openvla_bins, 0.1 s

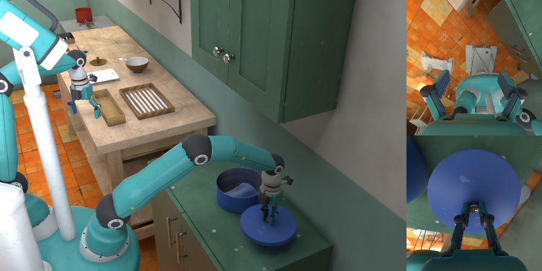R 231 292 1464, 2 85 52, 68 37 -63, 20. L -461 -78 1631, 1 85 52, 95 16 -28, 96. Camera 1111, -1 -85 -52

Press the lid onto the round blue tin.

127 115 124 128 128 128 0 128 128 128 128 128 128 255
